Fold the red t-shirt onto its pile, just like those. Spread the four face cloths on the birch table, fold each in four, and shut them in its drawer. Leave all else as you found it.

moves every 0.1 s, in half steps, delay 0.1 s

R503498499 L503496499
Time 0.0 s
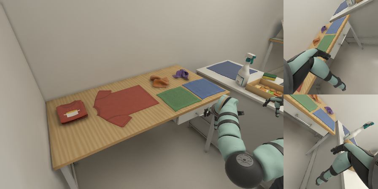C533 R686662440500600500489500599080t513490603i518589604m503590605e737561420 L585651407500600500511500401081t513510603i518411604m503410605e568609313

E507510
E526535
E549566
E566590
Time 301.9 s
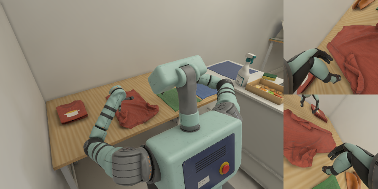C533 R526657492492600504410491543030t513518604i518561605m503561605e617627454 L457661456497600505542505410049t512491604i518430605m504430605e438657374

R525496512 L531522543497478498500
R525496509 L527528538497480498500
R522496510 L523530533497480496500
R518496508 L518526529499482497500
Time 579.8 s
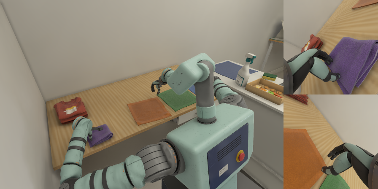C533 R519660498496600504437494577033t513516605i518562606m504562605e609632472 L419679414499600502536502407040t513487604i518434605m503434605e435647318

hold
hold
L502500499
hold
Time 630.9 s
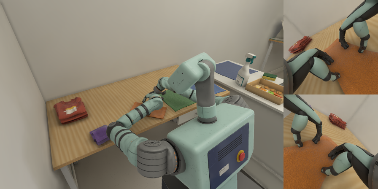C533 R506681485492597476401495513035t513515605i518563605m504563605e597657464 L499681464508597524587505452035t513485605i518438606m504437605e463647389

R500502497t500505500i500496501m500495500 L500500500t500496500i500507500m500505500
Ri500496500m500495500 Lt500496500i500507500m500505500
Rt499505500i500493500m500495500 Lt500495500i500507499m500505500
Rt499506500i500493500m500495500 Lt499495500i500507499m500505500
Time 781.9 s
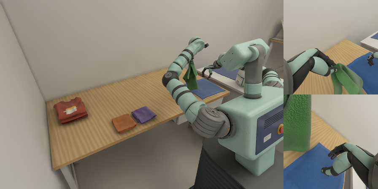C533 R620654537484598491451500587038t513514605i518565605m503564605e705630492 L580614521528594520549504413000t514469605i518456606m504457604e535606440

hold
hold
hold
hold
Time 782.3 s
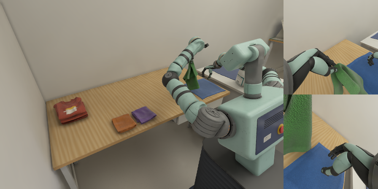C533 R620654537484598491451500587038t513514605i518565605m503564605e705630492 L580614521528594520549504413000t514469605i518456606m504457604e535606440

hold
hold
hold
hold
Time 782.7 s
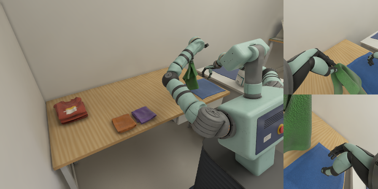C533 R620654537484598491451500587038t513514605i518565605m503564605e705630492 L580614521528594520549504413000t514469605i518456606m504457604e535606440

hold
hold
hold
hold
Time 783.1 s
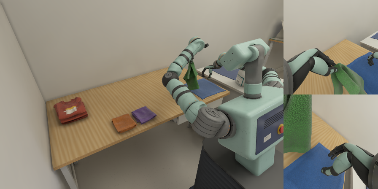C533 R620654537484598491451500587038t513514605i518565605m503564605e705630492 L580614521528594520549504413000t514469605i518456606m504457604e535606440

hold
hold
hold
hold
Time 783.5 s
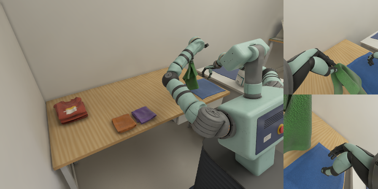C533 R620654537484598491451500587038t513514605i518565605m503564605e705630492 L580614521528594520549504413000t514469605i518456606m504457604e535606440

hold
hold
hold
hold
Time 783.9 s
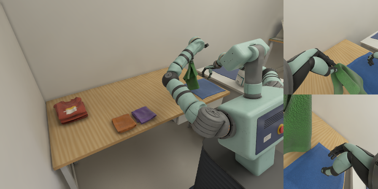C533 R620654537484598491451500587038t513514605i518565605m503564605e705630492 L580614521528594520549504413000t514469605i518456606m504457604e535606440

hold
hold
hold
hold
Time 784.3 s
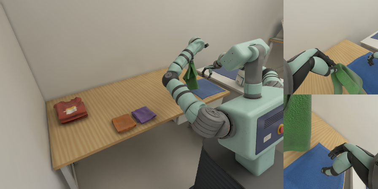C533 R620654537484598491451500587038t513514605i518565605m503564605e705630492 L580614521528594520549504413000t514469605i518456606m504457604e535606440

hold
hold
hold
hold
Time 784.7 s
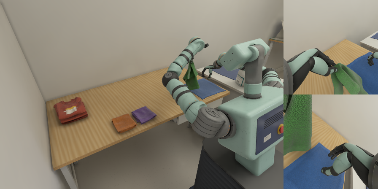C533 R620654537484598491451500587038t513514605i518565605m503564605e705630492 L580614521528594520549504413000t514469605i518456606m504457604e535606440

hold
hold
hold
hold
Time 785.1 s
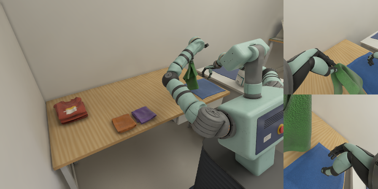C533 R620654537484598491451500587038t513514605i518565605m503564605e705630492 L580614521528594520549504413000t514469605i518456606m504457604e535606440

hold
hold
hold
hold
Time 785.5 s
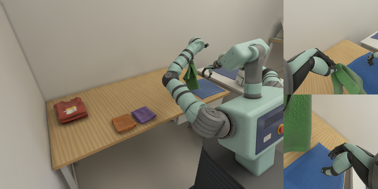C533 R620654537484598491451500587038t513514605i518565605m503564605e705630492 L580614521528594520549504413000t514469605i518456606m504457604e535606440

hold
hold
hold
hold
hold
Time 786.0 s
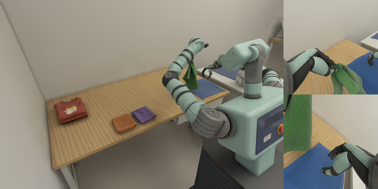C533 R620654537484598491451500587038t513514605i518565605m503564605e705630492 L580614521528594520549504413000t514469605i518456606m504457604e535606440

hold
hold
hold
hold
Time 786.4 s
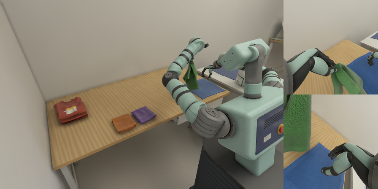C533 R620654537484598491451500587038t513514605i518565605m503564605e705630492 L580614521528594520549504413000t514469605i518456606m504457604e535606440

hold
hold
hold
hold
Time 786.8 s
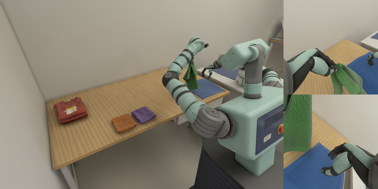C533 R620654537484598491451500587038t513514605i518565605m503564605e705630492 L580614521528594520549504413000t514469605i518456606m504457604e535606440

hold
hold
hold
hold
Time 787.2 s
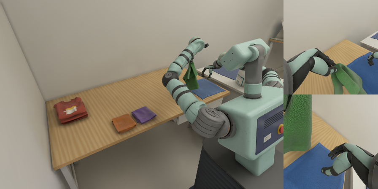C533 R620654537484598491451500587038t513514605i518565605m503564605e705630492 L580614521528594520549504413000t514469605i518456606m504457604e535606440

L490504494499500502500
L481510489
L477514487497502501500
L475516488496502503500
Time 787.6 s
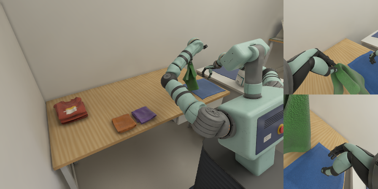C533 R620654537484598491451500587038t513514605i518565605m503564605e705630492 L578616520527594519549504413000t514469605i518456606m504457604e533608440

L473518487
L471520486496500503500
L469520485495502504500e480526491
L465522485
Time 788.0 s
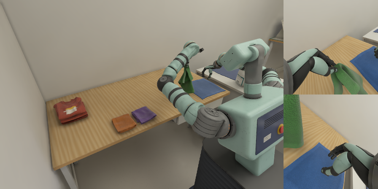C533 R620654537484598491451500587038t513514605i518565605m503564605e705630492 L572621518525595516548502412000t514469605i518456606m504457604e528611438

L465524485496502503500
L466524483
L462528481498502503500
L462528481498504503500
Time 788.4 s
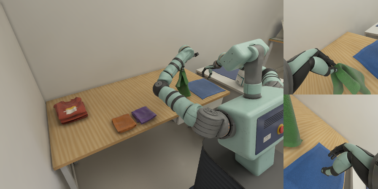C533 R620654537484598491450500587038t513514605i518565605m503564605e705630492 L564628515524596514546501411000t514469605i518456606m504457604e522616435

L462528481497504501500
L460528482497504501500
L458530481496504503500
L458532481
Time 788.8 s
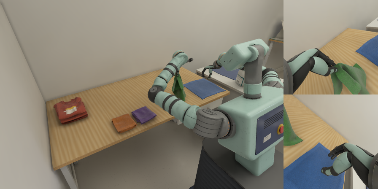C533 R620654537484598491450500587038t513514605i518565605m503564605e705630492 L555635511523597511543500410000t514469605i518456606m504457604e515622430

L460532482499502502500
L461532480500504500500
L461534480500504500500
L461536483500504500500
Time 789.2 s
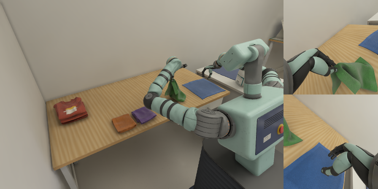C533 R620654537484598491450500587038t513514605i518565605m503564605e705630492 L546643507522597510541500409000t514469605i518456606m504457604e509628424

L463536484500504500500
L464536482500504500500
L464538482500504500500
L466538483500504500500
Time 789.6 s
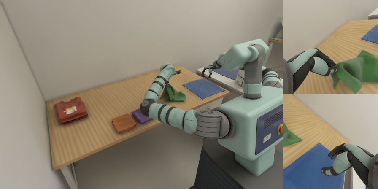C533 R620654537484598491451500587038t513514605i518565605m503564605e705630492 L538652504523597509538500408000t514469605i518456606m504457604e504634417

L467536486
L469536485
L471536486
L473534487
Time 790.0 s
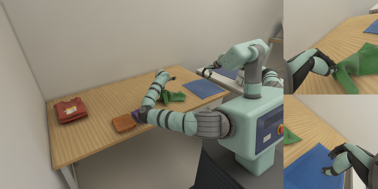C533 R620654537484598491451500587038t513514605i518565605m503564605e705630492 L530661501523597509537500407000t514469605i518456606m504457604e501640410

L475534488501502498500
L475534488
L477530487501500498500
L479528488
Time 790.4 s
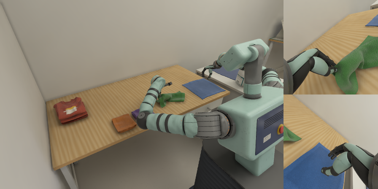C533 R620654537484598491451500587038t513514605i518565605m503564605e705630492 L525669499524597509536500407000t514469605i518456606m504457604e500645405

L479526488
L481522489
L483520490
L484516491
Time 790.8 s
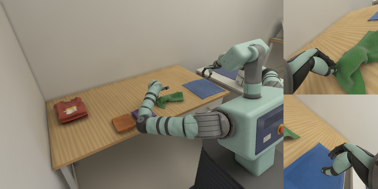C533 R620654537484598491451500587038t513514605i518565605m503564605e705630492 L520675497524597509536500407000t514469605i518456606m504457604e499648401

L490508494
hold
hold
hold
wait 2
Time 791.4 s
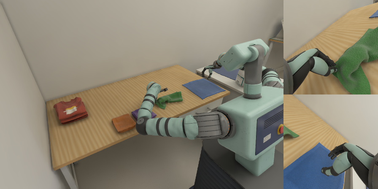C533 R620654537484598491451500587038t513514605i518565605m503564605e705630492 L518677496524597509536500407000t514469605i518456606m504457604e499649399

L503496499
hold
hold
hold
R488502493499498502500t500501500i500499500m500499500
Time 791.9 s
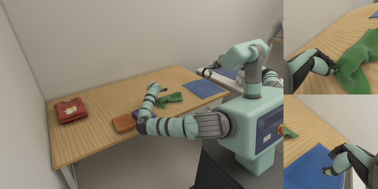C533 R620654537484598491451500587038t513514605i518565605m503564605e705630492 L519677497524597509536500407000t514469605i518456606m504457604e499649399

R476508489499494502500t501509498i500494499m500497499
R469512485498490503500t500502500i500498500m500498500
R464514482498488503500t500506500i500496500m500498500
R458516481498490503500t501516496i500490498m500494499
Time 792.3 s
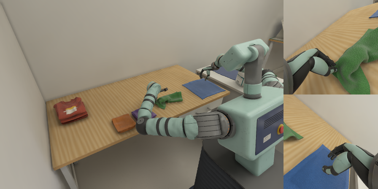C533 R614657535483598489446500584031t513518604i518561605m503562605e702633493 L519677497524597509536500407000t514469605i518456606m504457604e499649399

R456516480497490505500t500502500i500498500m500499500
R455518477497492505500t500496500i500502500
R456518476498494503500t499491502m500502501
R456518476498494503500i500503501
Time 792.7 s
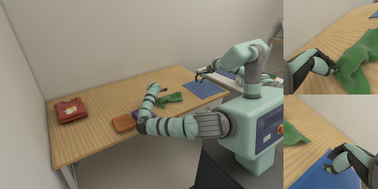C533 R604662531481597486440500580025t513522604i518559605m503561605e696638495 L519677497524597509536500407000t514469605i518456606m504457604e499649399

R458516477498494503500
R460516478498496503500
R464514478498498503500
R469510481
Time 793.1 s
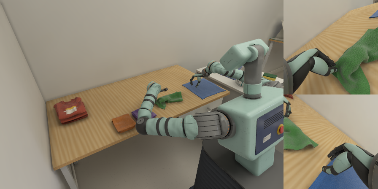C533 R595666526480596484437500578030t513518604i518561606m503561605e689642496 L519677497524597509536500407000t514469605i518456606m504457604e499649399

R476508485
R487504490
hold
hold
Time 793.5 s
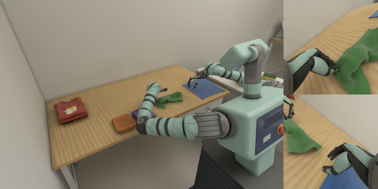C533 R590668524479596483437500578030t513518604i518561606m503561605e685645497 L519677497524597509536500407000t514469605i518456606m504457604e499649399

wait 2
R489496491500504500500
R476496485501508498500
R469498481504510497500
R466496479504512497500
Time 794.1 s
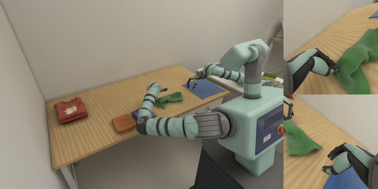C533 R588668522479596484439500580030t513518604i518561606m503561605e683645497 L519677497524597509536500407000t514469605i518456606m504457604e499649399

R463496475505514496500
R463498475505514496500
R464500478505516496500
R466500479506516494500
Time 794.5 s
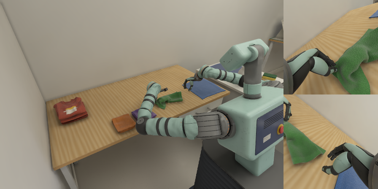C533 R580668518481597489448499585030t513518604i518561606m503561605e673645499 L519677497524597509536500407000t514469605i518456606m504457604e499649399

R468500480504518493500
R469502481504518493500
R471506482505518491500
R475510484503518490500
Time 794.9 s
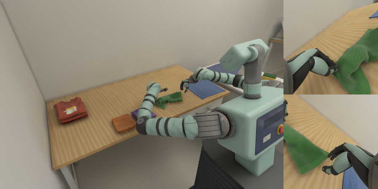C533 R572669514485599495460499592030t513518604i518561606m503561605e662644499 L519677497524597509536500407000t514469605i518456606m504457604e499649399

R482514488502516492500
R487518490504512493500
R492522493503506495500
R498526495499504497500
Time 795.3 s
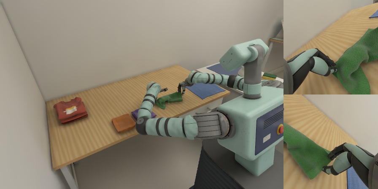C533 R568673512491600499471498596030t513518604i518561606m503561605e652644498 L519677497524597509536500407000t514469605i518456606m504457604e499649399

R502528497
R501524498501500498500
R501514498
hold
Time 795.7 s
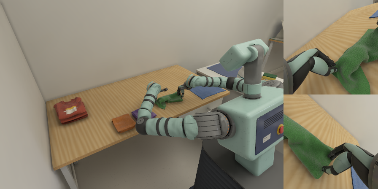C533 R567680511493600499473499596030t513518604i518561606m503561605e651647497 L519677497524597509536500407000t514469605i518456606m504457604e499649399

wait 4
R503496499
hold
hold
R503498499
R503500499
